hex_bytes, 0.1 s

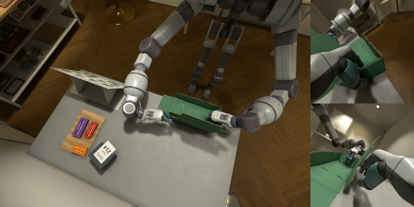R 35 959 275, 63 76 -13, 72 -64 -25, 20, tips 22 37 153, 30 78 155, 6 78 154. L 330 1007 281, -7 100 3, 92 7 -39, 29, tips 20 -27 153, 30 -76 154, 6 -76 154. Base. Camera 1893, -4 93 38, 100 5 0

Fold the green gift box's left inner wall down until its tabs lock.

7DF8B98D97828217C3D39800800800800800800800800800800800800800800800E1A800800800800800800800800800800800800
